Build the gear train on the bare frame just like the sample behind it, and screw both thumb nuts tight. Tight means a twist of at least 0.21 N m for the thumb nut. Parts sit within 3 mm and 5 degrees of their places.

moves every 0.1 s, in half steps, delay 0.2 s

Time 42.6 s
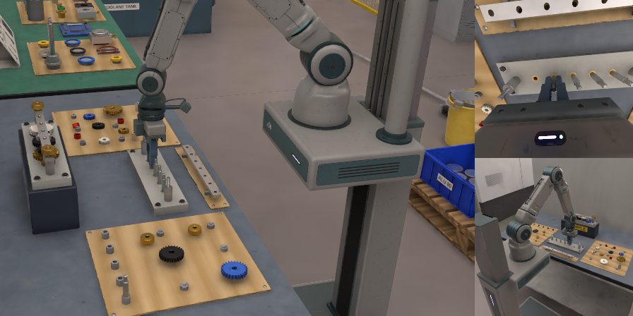C527 R450705646500600500534500406009e488567648

hold
R500494500
R500468500
R501438496
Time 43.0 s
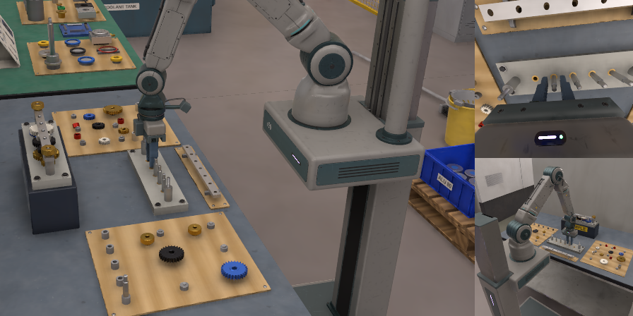C527 R450705646500600499534499406024e488567649

R501426474
R503436444
R502462411
R502484390
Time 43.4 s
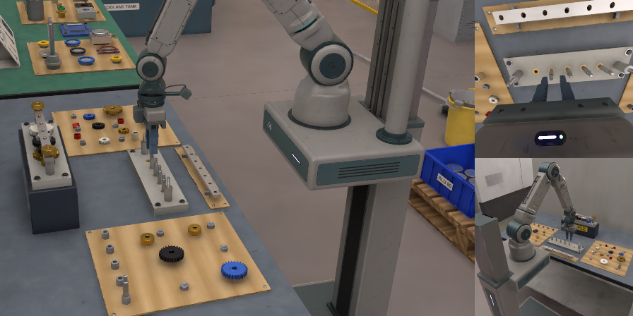C527 R450694643500600499534499406024e494561648

R504498380
R502502378
R504502378
R504500380
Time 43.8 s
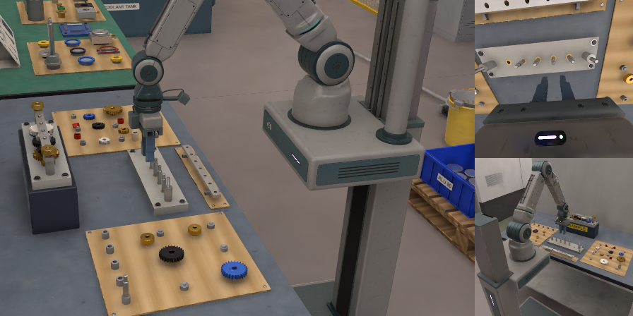C527 R451690622500600499534499406024e499560637

R504500380500500500500
R504500380
R504500378
R504500378
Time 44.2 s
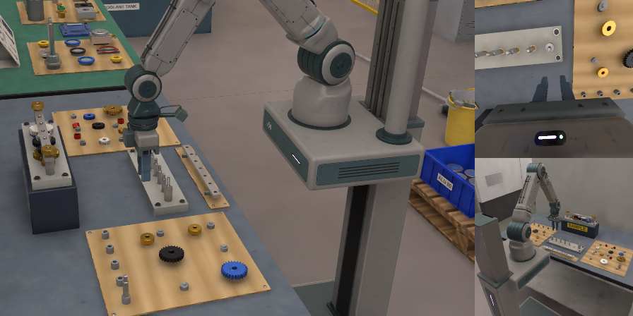C527 R451690597501600500534500406024e501563623

R504500380
R504500380
R504500380
R504502380
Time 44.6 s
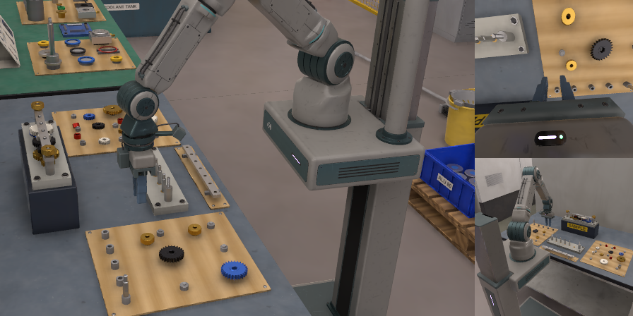C527 R452690573501600500534500406024e503570611

R502500380
R502500380
R504500380
R504502380
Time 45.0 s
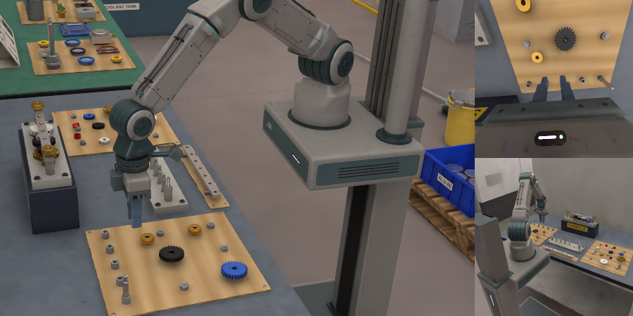C527 R453690546501600500534500406024e505582596

R504502380
R503502384
R504508407
R502512437
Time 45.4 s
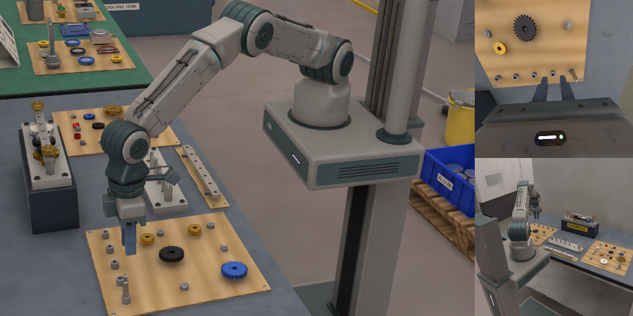C527 R453691525501600500534500406024e505595588

R500510469
hold
R498500498
hold
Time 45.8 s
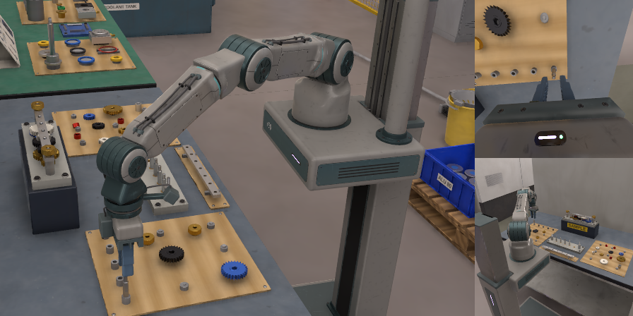C527 R454693514501600500534500406024e505611581

hold
hold
R500516502500498500500
R500534502
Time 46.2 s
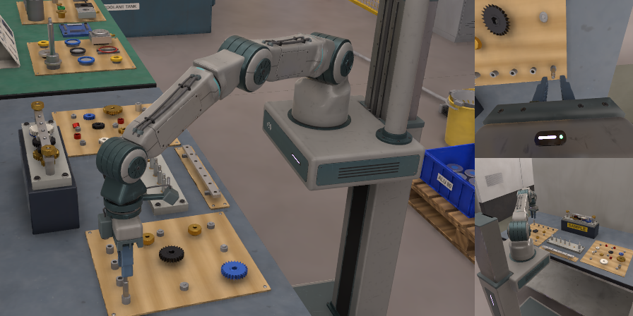C527 R454693514501600500534500406024e505611581

R500546502
R500544502
R500540502
R500532500
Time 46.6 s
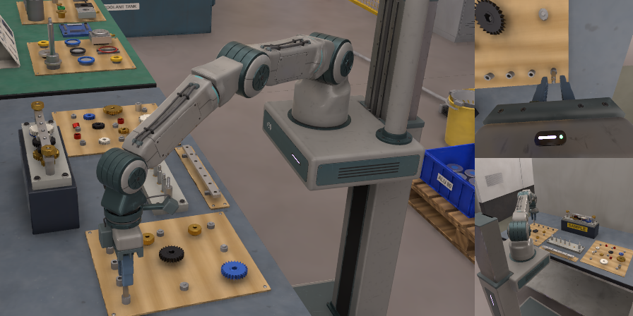C527 R453699514501600500535500406024e504614581

R500520500
hold
hold
hold
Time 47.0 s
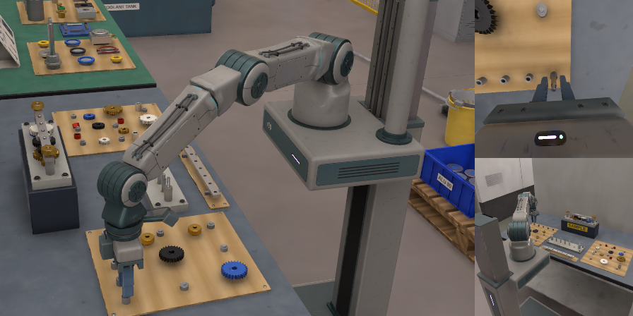C527 R453705514501600500535500406024e504618581

hold
R500500500500500500476
hold
hold
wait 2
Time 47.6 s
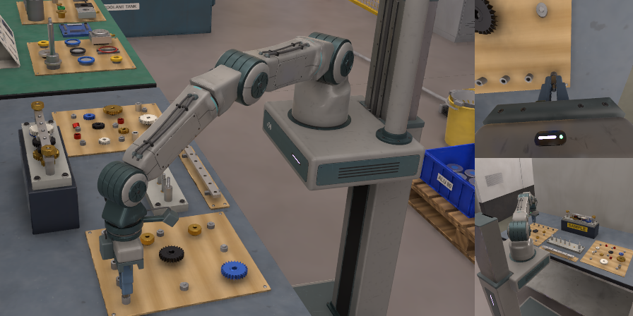C527 R453705514501600500535500406009e504618581

hold
R500482500
R500452500
R500420500
R500406502
R497414524
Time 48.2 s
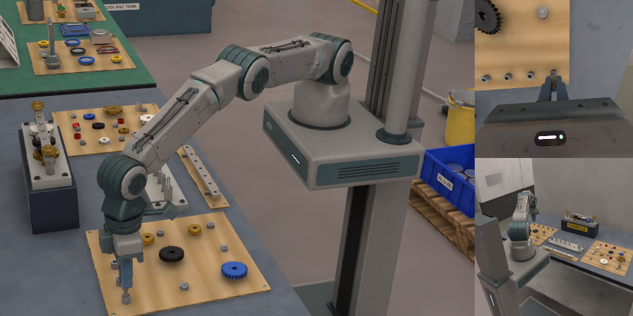C527 R453699514500600500535499406009e504616581

R496438562
R495464597e512384543
R495484615
R494494619
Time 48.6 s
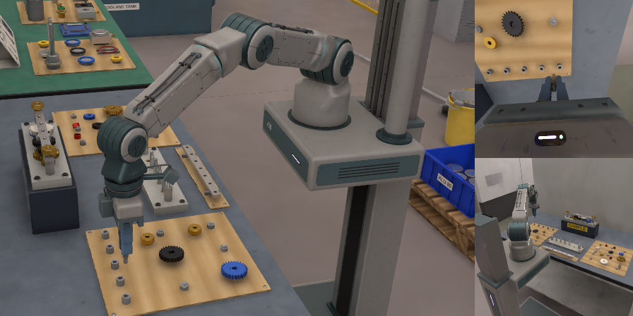C527 R453684522500600500535499406009e505600585

R494498623
R492498623
R494500623
R494500621
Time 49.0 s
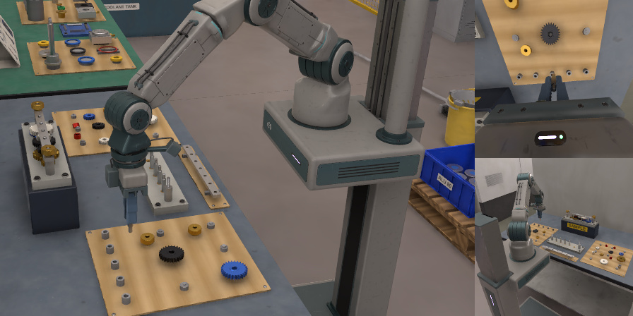C527 R452683545500600499535499406009e507581596

R494500621
R494498621
R494500621
R494498621
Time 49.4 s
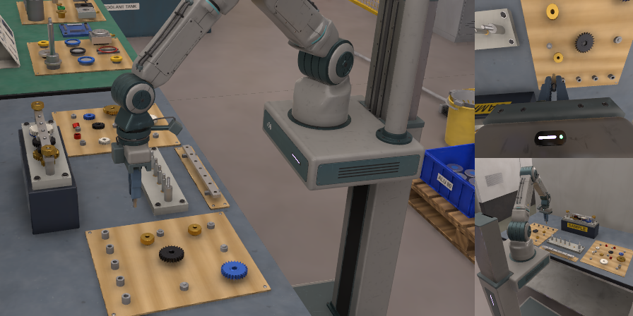C527 R451683570500600499535499406009e506569608

R494500621
R492498621
R492500623
R494500623
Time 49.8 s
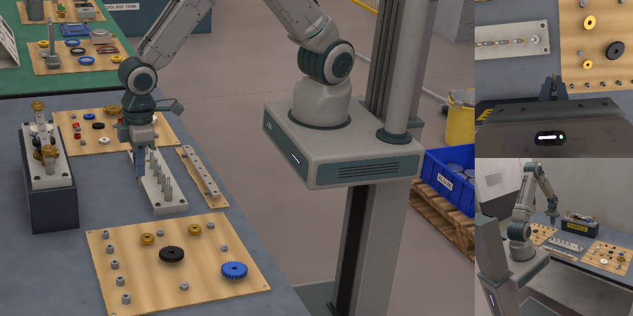C527 R449683597500600499535499406009e504561623

R494500621
R494498621
R494498621502502500500
R494500623
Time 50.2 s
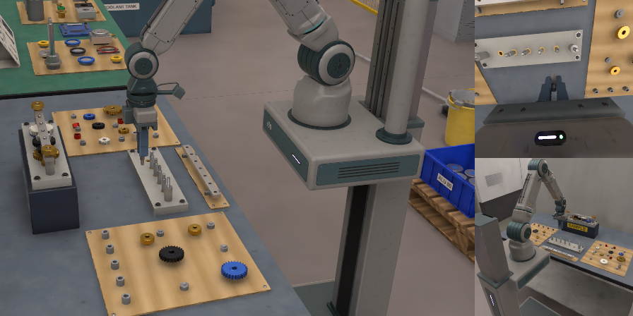C527 R448683618500600499535499406009e503558633

R492500621
R493508617
R495518607
R498538581
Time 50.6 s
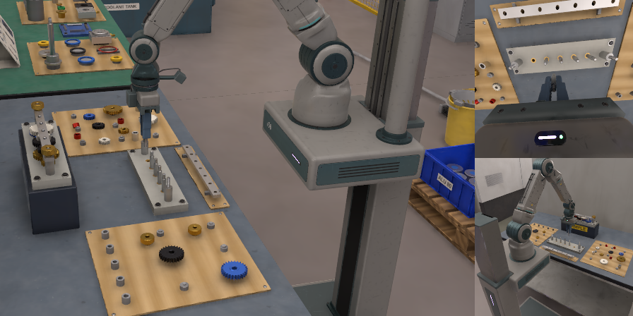C527 R447683645500600500535500406009e501556648

R498558542
R500568512
R500564500
R500546500500500500500
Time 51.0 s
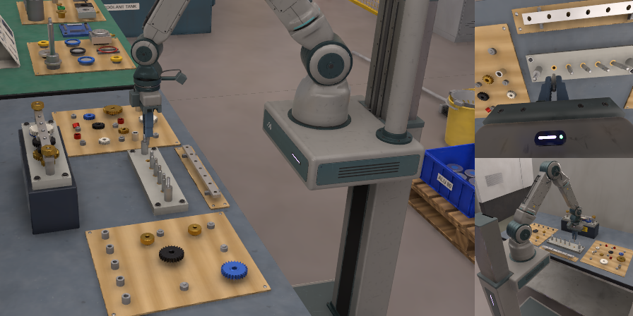C527 R446692656500600500534500406009e496559653

R500522500
hold
hold
hold
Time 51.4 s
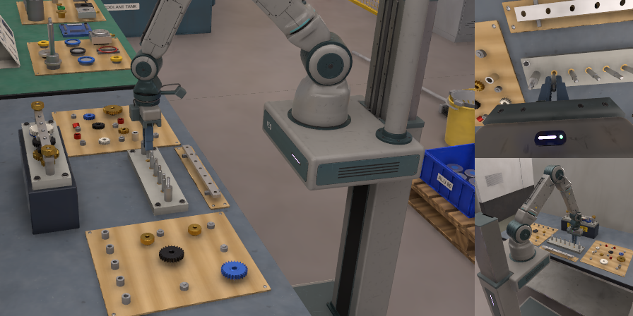C527 R446699656501600500534500406009e490565653

R500506500
R502512500
R502518500
R502520500
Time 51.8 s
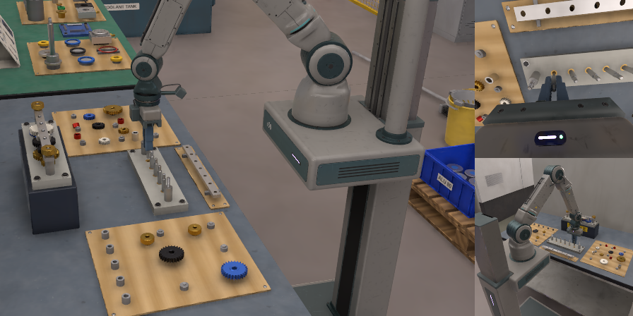C527 R447700656501600500534500406009e490565653

R502522500
R500518500
R500512500
hold
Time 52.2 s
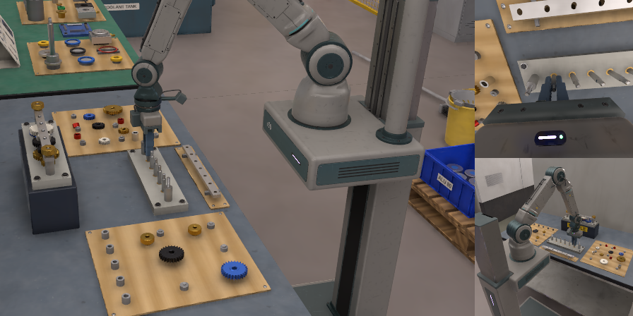C527 R447704656500600500534500406009e487567654

hold
hold
R500500500500500500521
hold
hold
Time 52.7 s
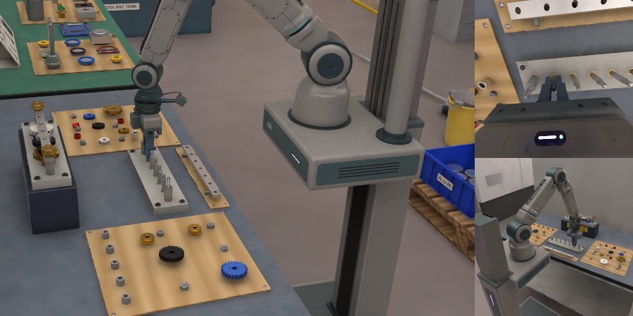C527 R447705656501600500534500406009e486568654

hold
R500482500
R500454500e530470494
R496432511500492500500e540458502
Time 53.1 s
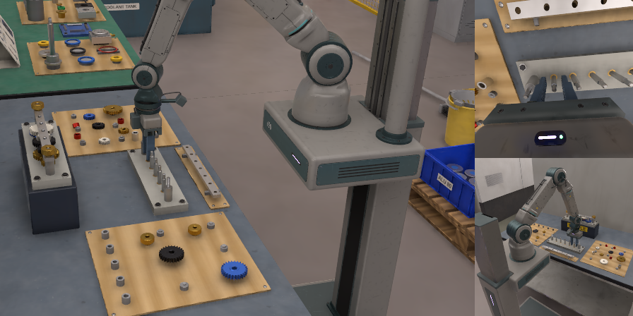C527 R447705656501600500534500406030e486568654

R486428528500480500500e539462518
R476446550500460500500e522476541
R466472569498440500500e502498560
R460492580498426500500e487514573
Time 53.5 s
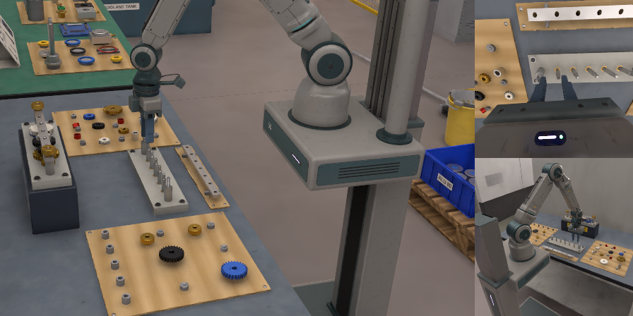C527 R445692660500600500543500410030e493562655

R457500583500420500500e485522576
R459502584500418500500
R459500582500418500500
R459502584500420500500
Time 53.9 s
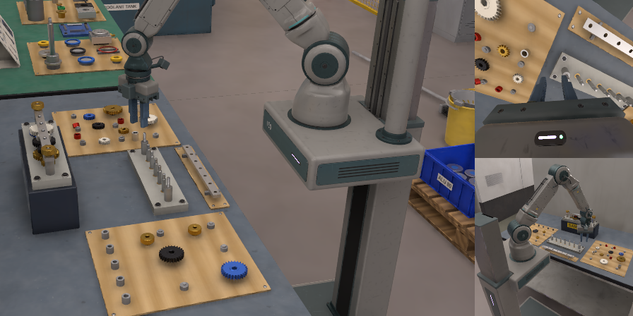C527 R437690675501600500582499442030e492563668

R457500583500420502500
R459502584500420502500
R459504582500418502500
R466520569500432500500
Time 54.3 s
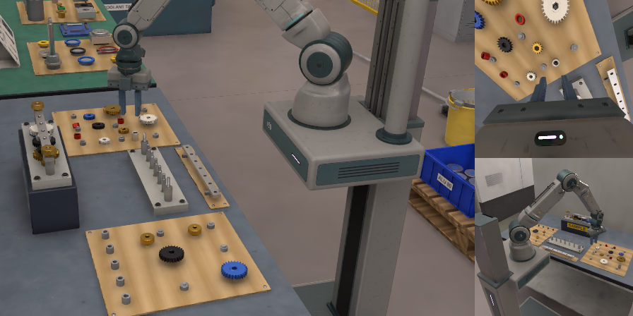C527 R429690692501600499600499494030e490569683

R476544548500458500500
R487560526500482500500
R494562509
R500544502
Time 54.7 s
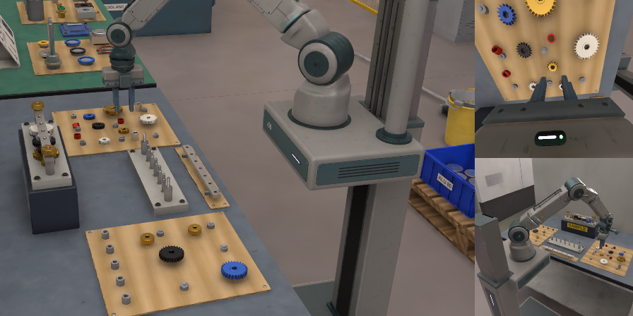C527 R423696704501600499594499534030e488578696

R502522498
hold
hold
hold
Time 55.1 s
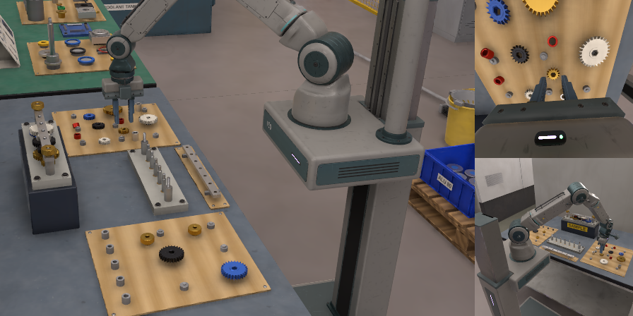C527 R423703705501600499594499535030e485584697

R498510500502514500514
R498520502502526500500
R498526502500534500500
R500526502500534500500
R500526502500522500500
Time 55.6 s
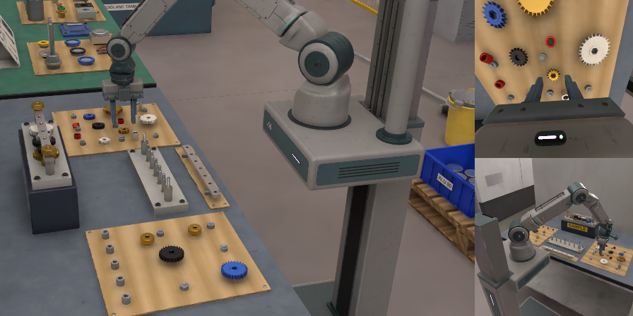C527 R422705705501600500596499526044e484585696

R498526498500510500500
R500520500
hold
hold
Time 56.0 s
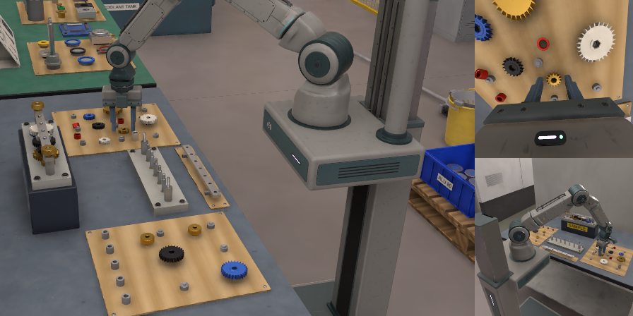C527 R422711705501600500599499511044e481588695

hold
R500498500500500500460
R500498500500500500460
R500500500500500500460
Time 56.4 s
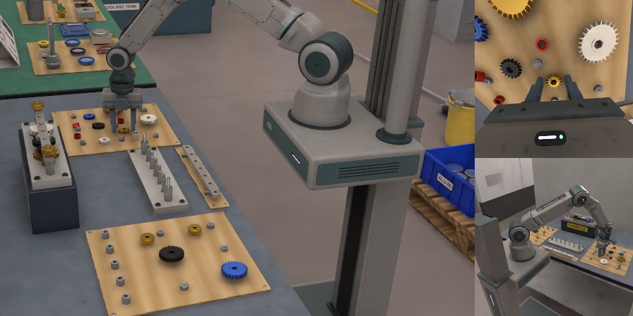C527 R422712705501600500599499510044e481589695

R500500500500500500490
R500500500500500500490
R500500500500500500490
R500482500
R500452500
R500422500
R500408500
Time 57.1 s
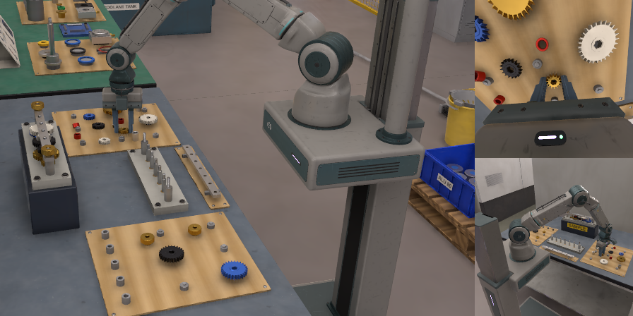C527 R422711705501600500599499510030e481588695

R508416481
R522436449500498500500
R537460418
R545480399500496500500
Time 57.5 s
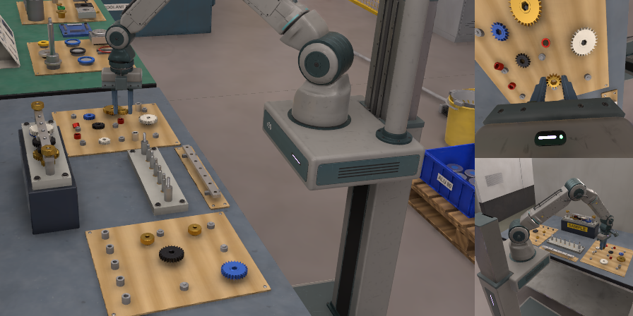C527 R423694704500600500599500510030e487578693

R548496391
R549502389498496500500
R547500389
R546498391500496500500
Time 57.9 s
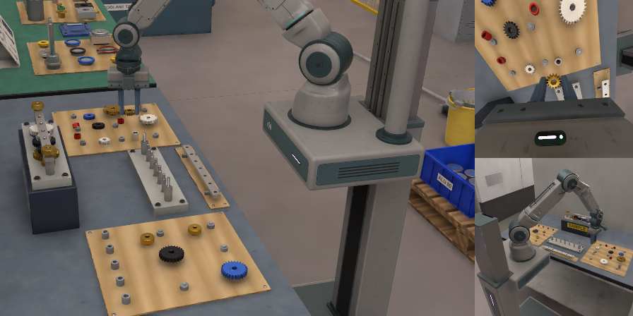C527 R432690683500600500599500512030e492566681

R548498391500496498500
R548500391500496498500
R548500391
R549500389498496500500
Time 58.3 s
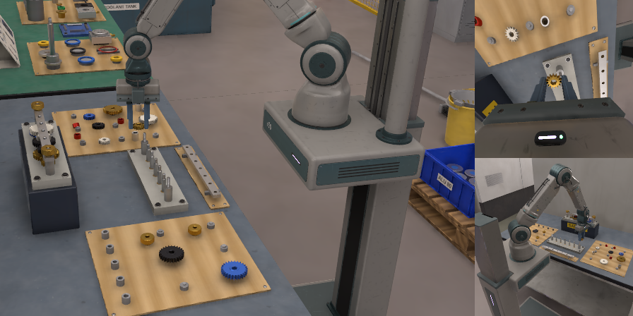C527 R440690664500600500599500515030e494562672

R549498389
R549500389500496500500e514488429
R548500391500496500500e515492425
R548500391500496500500
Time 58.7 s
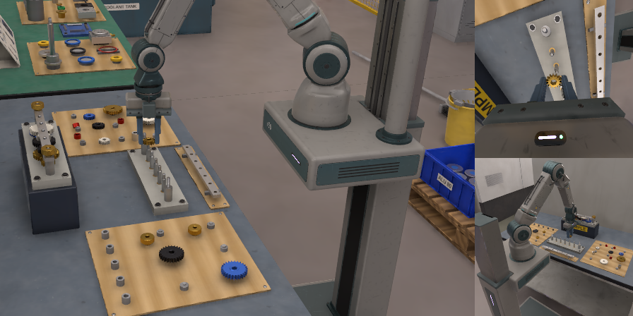C527 R450690642500600500599500517030e496559659

R541508408
R529522436
R515526466498498498500
R505516487
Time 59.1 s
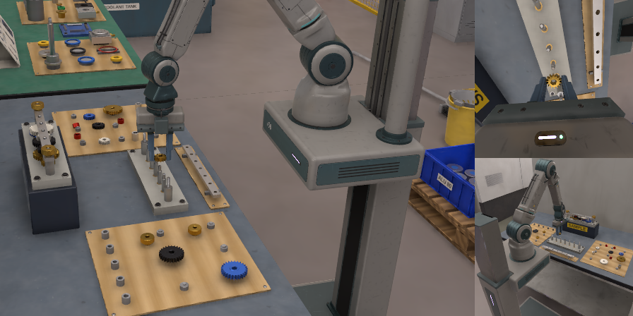C527 R459690621500600500598500519030e499557645

hold
hold
R502506502
R502514502500500502500
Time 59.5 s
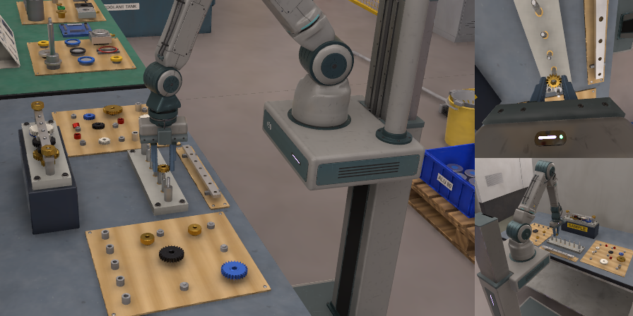C527 R461694616501600500598499520030e497560642

R502522502
R500524500
R500526502
R500524502
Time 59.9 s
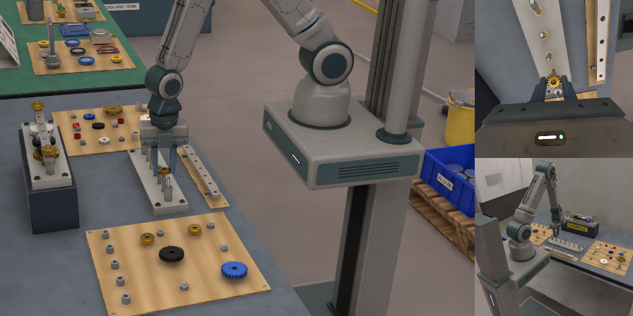C527 R461696617500600499598500520030e496561641

R500526500
R500530500
R500532500
R500530500
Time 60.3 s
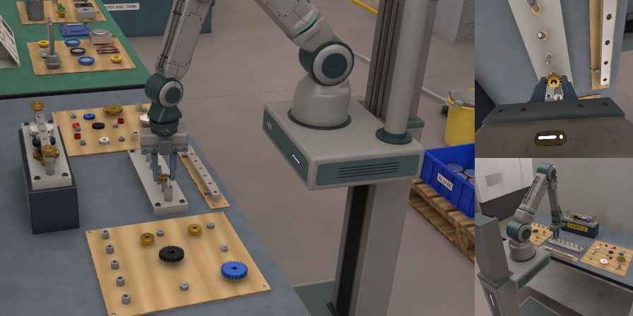C527 R461701617500600500598500520030e493564639

R500524500
R500520500
hold
hold
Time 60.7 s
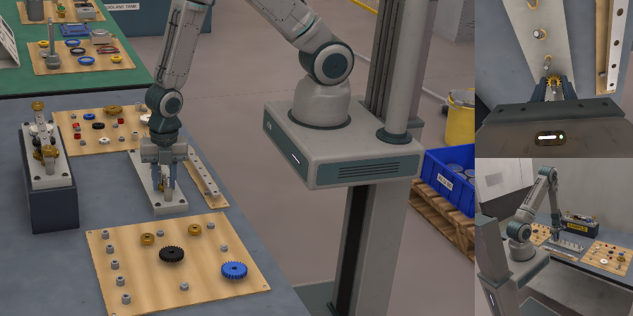C527 R461707617500600500598500520030e489568637

hold
R500502500500500500518
hold
hold
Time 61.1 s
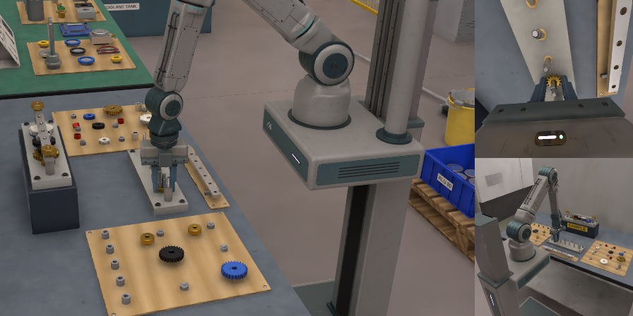C527 R461708617500600500598500520030e489569637

hold
R502482500
R500452500
R497424505
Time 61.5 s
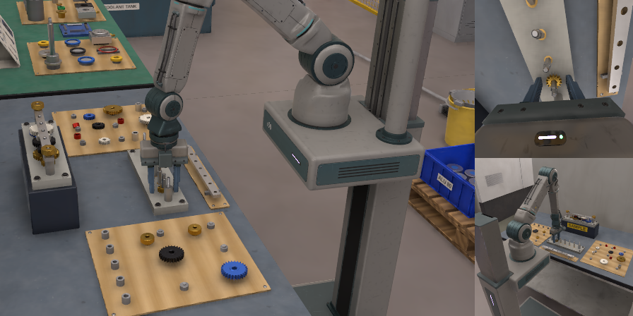C527 R461709617500600500598500520048e489569637

R491410516
R476426538500502500500
R455458571500504500500
R440488594500506498500
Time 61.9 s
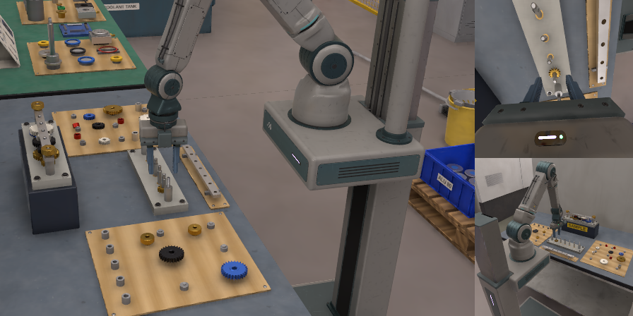C527 R460694619500600500598500520048e496561642

R434498605
R436500604502504500500
R436500604502506500500
R436500604
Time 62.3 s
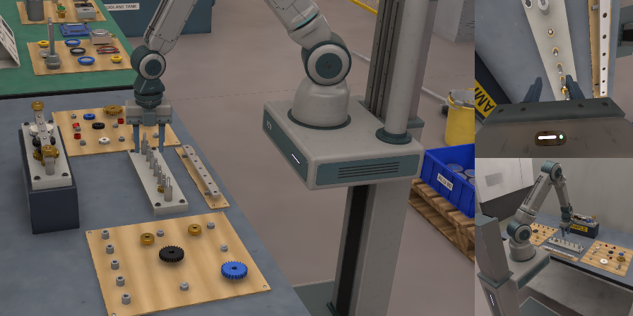C527 R448690637501600500599499517048e495560655

R436500605500506500500
R436500605
R436500604500506502500
R434500603
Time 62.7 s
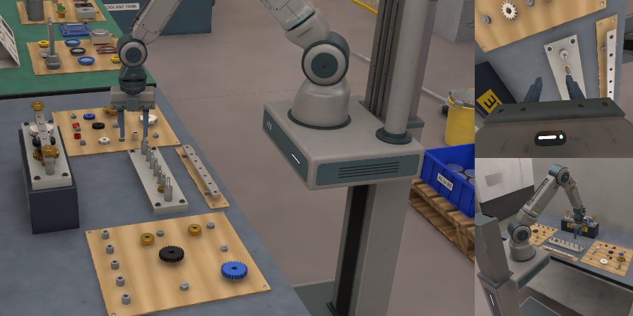C527 R436690658501600500599499513048e491564667

R436500604502506500500
R436500604502506500500
R436500604
R436500604500504502500
